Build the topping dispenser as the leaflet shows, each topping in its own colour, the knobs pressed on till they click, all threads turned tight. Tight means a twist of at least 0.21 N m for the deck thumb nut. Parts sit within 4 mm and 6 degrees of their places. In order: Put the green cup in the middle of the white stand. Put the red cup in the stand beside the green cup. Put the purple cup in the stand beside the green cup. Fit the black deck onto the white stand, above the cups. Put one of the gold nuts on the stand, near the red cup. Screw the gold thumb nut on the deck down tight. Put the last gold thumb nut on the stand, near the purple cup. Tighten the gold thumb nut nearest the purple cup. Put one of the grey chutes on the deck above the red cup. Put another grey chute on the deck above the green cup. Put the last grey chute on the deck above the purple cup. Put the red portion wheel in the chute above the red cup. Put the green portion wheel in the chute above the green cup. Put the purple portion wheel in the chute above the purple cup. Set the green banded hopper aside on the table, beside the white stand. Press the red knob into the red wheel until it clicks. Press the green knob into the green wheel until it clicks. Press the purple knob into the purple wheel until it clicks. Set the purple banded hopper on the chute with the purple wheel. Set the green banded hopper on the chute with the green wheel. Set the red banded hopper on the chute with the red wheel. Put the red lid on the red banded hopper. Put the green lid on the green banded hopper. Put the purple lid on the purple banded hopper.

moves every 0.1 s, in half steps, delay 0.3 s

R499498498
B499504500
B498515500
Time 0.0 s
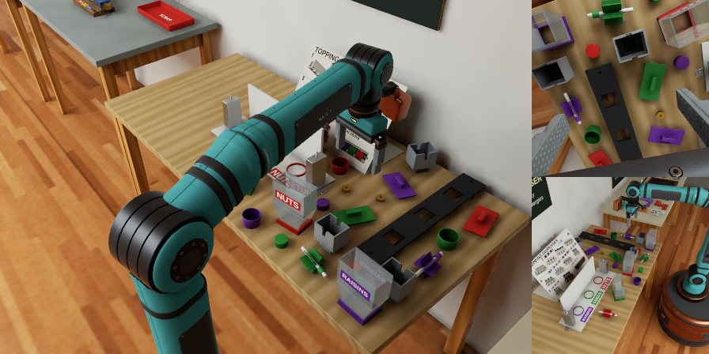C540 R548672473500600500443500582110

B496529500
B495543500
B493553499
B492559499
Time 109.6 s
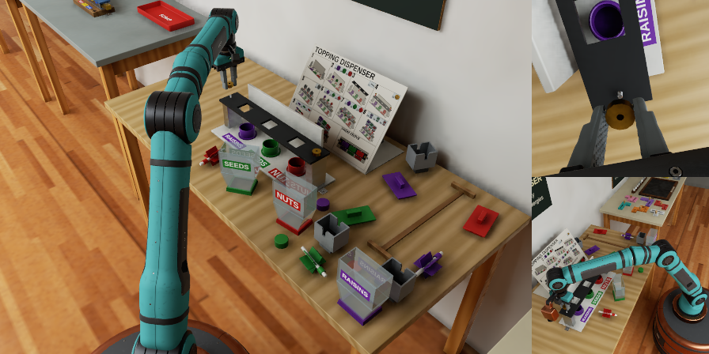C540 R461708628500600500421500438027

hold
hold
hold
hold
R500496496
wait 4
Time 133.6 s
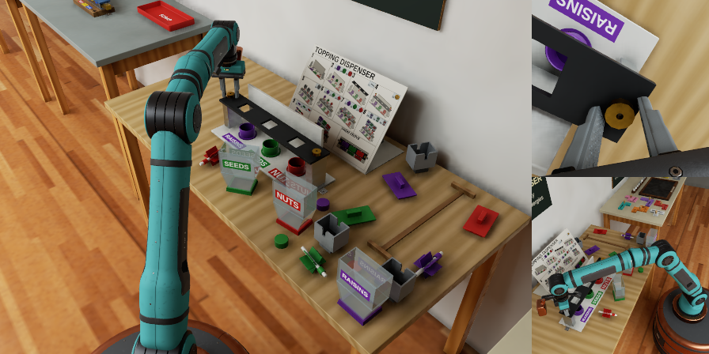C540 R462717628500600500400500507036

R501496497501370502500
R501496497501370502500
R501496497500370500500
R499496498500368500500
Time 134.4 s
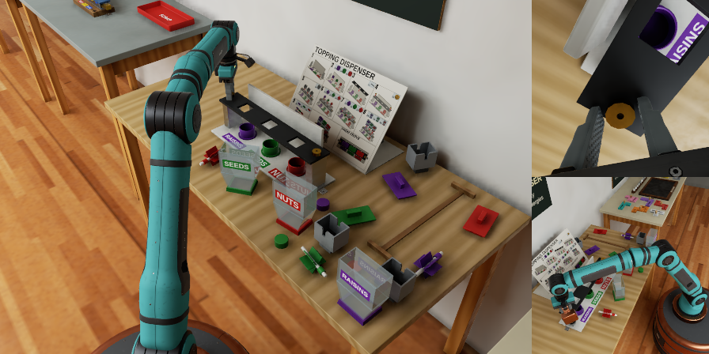C540 R462717628500600500500500400036

R499496498500370500500
R499498498500390500500
R499498498499432498500
hold
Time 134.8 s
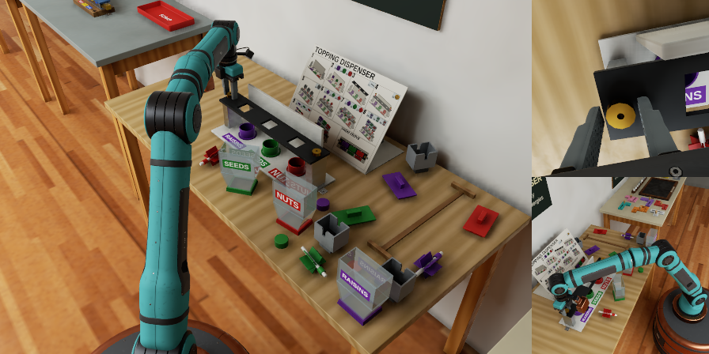C540 R462717628500600500573500431036

R498496496
R500496496500500500464
hold
hold
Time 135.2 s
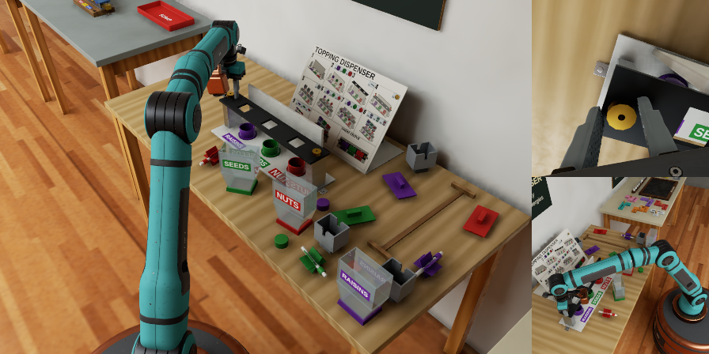C540 R462717628500600500594500465036

R499496498
R499496498500522500500
R499496498500566500500
R499496498500606500500
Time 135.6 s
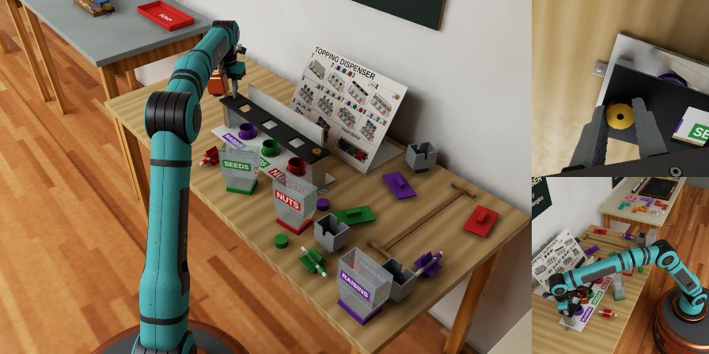C540 R462717628500600500594500465025

R499496498500628500500
R499496498500634500500
R499496498500634500500
R499496498500634500500
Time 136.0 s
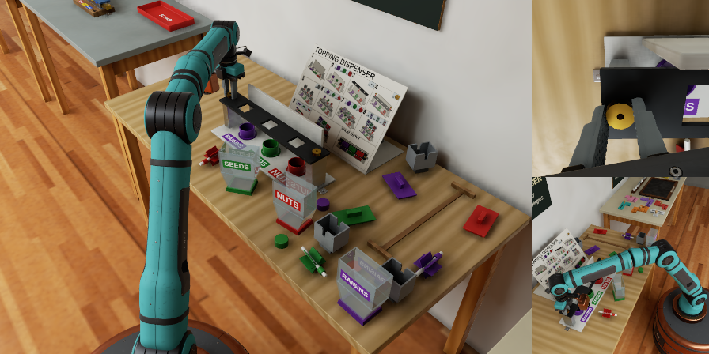C540 R462717628500600500570500429025

R499496498500634500500
R499496498500634500500
R499496498500634500500
R499496498500634500500
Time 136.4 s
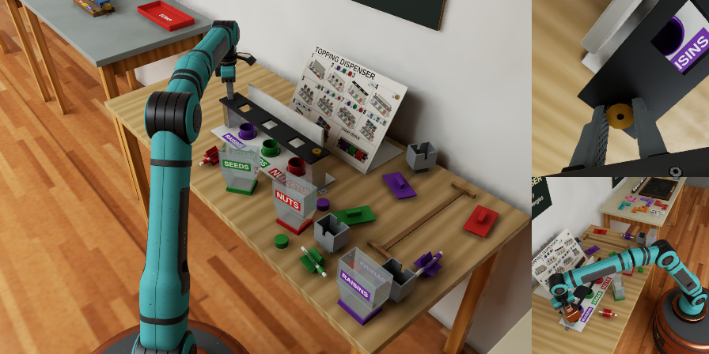C540 R462717628500600500494500400025

R499496498500634500500
R499496498500634500500
R499496498500634500500
R499496498499634498500
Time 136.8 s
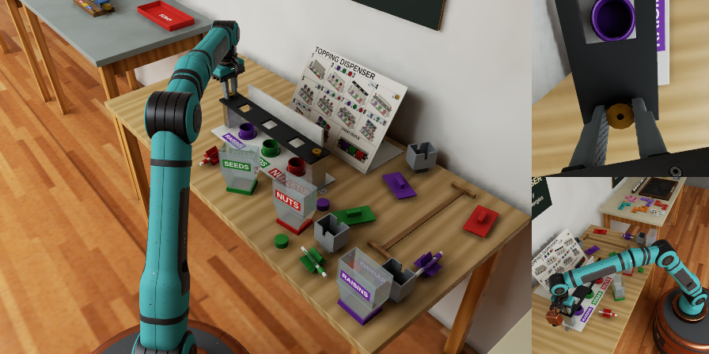C540 R462717628500600500422500437025

R499496498499634498500
R499496498500634500500
R499496498500634500500
R499496498500634500500
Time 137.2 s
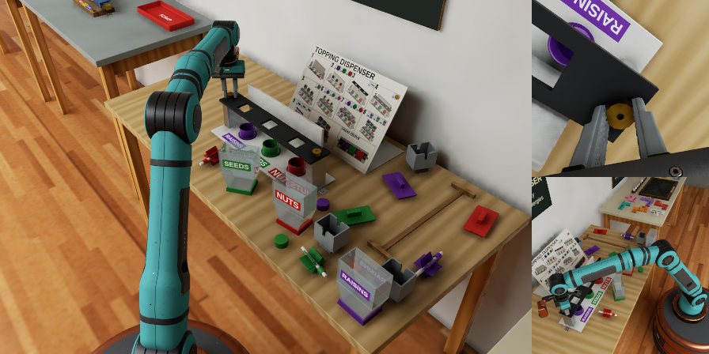C540 R462717628500600500401500516025

R499496498499632498500
R499496498499632498500
R499494498499634498500
R499494498500634500500
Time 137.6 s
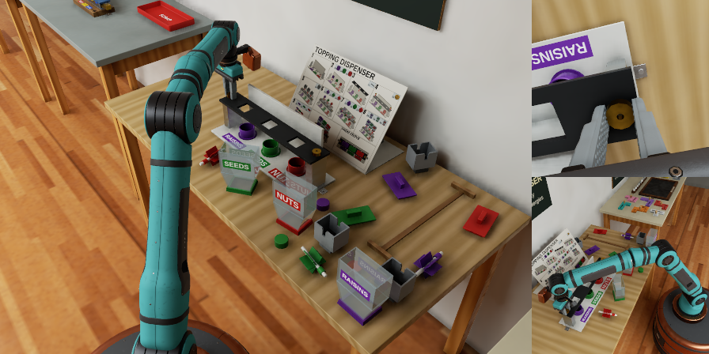C540 R462717628500600500446500584025

R499494498500634500500
R499494498500634500500
R499494498500634500500
R499494498500634500500
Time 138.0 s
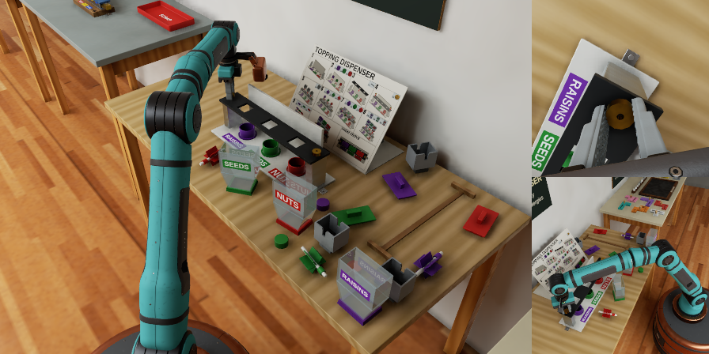C540 R462717628500600500526500597025

R499494498500634500500
R499494498500614500500
R499494498500570500500
hold
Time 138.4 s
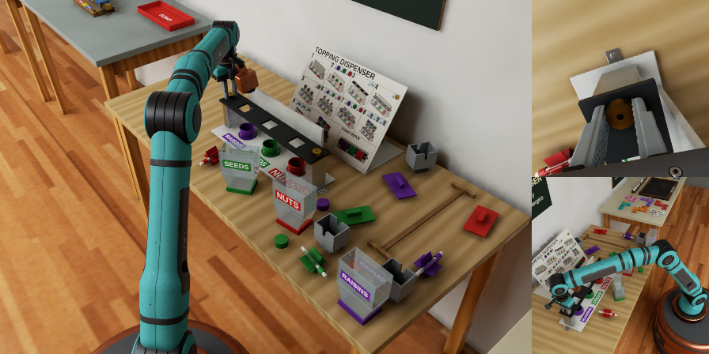C540 R462717628500600500589500545025

hold
hold
R499494498500498500511
hold
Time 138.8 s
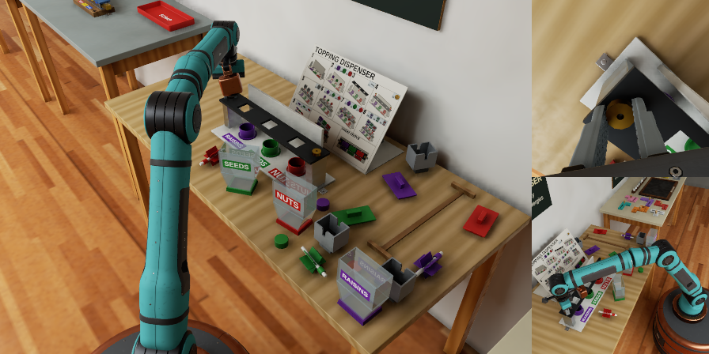C540 R462717628500600500600500505025

hold
hold
hold
R499498498500486500500
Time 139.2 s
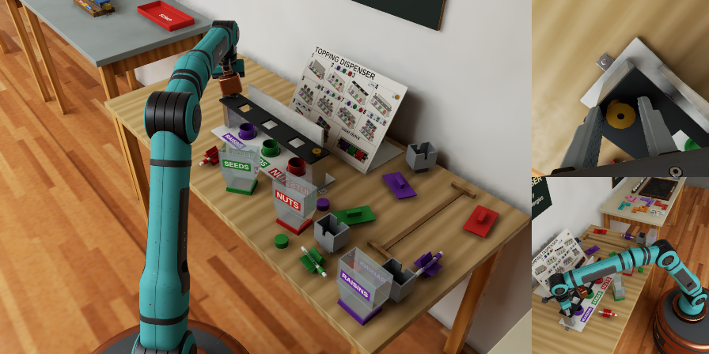C540 R462717628500600500600500506036

R499498498500468500500
R499498498500434500500
R500496496500402500500
R500496496500382500500
R498496496500374500500
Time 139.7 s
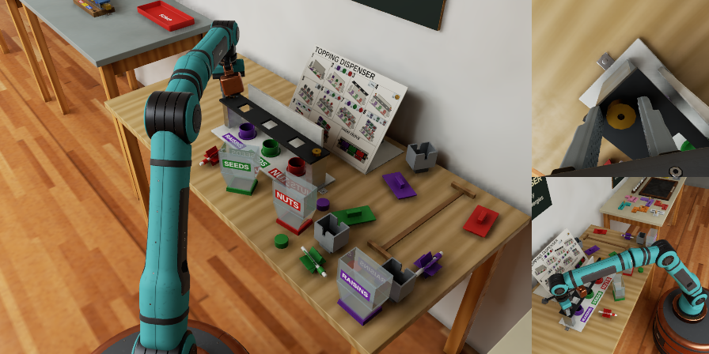C540 R462717628500600500599500514036

R499498498500372500500
R499498498500372500500
R501496497500372500500
R501496497500374500500
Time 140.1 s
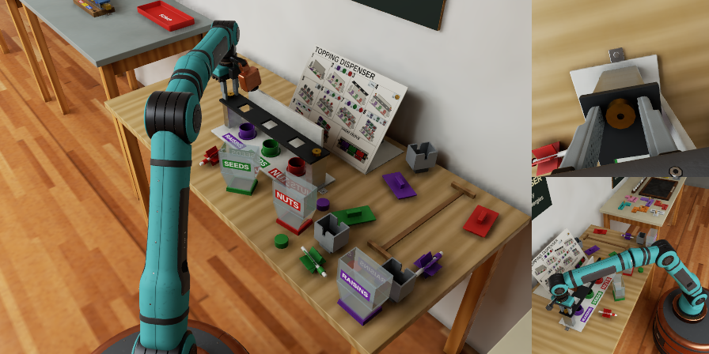C540 R462717628500600500570500572036

R499496498503374501500
R499496498503374501500
R498496496501372502500
R500496496500372500500
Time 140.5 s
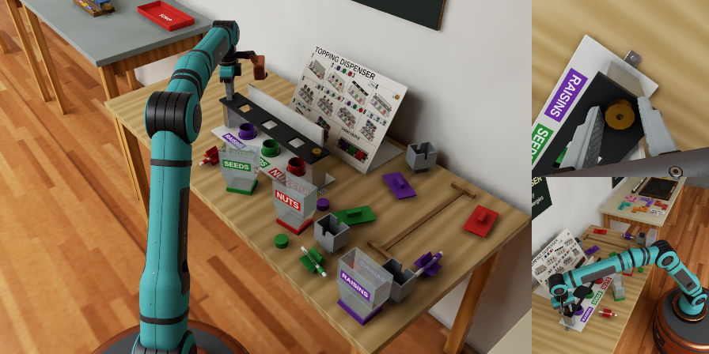C540 R462717628500600499497501600036

R499498498500372500500
R501496497502374499500
R499496498501374502500
R501496497501374502500
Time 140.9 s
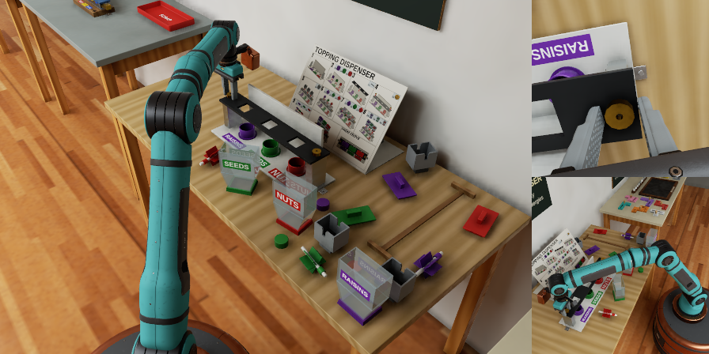C540 R462717628500600499426500568036

R501496497501372502500
R501496497500372500500
R498496496500372500500
R499496498500374500500
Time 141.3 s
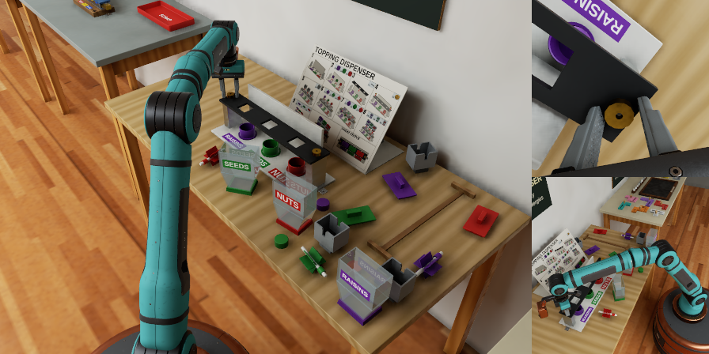C540 R462717628500600500400500495036

R499498498500374500500
R501496497500374500500
R499496498500372500500
R499496498500372500500
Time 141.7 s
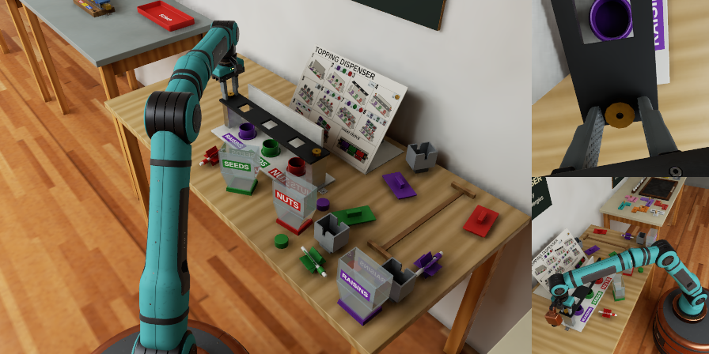C540 R462717628500600500434500425036

R499496498500372500500
R501496497498374501500
R501496497498374501500
R501498497500378500500
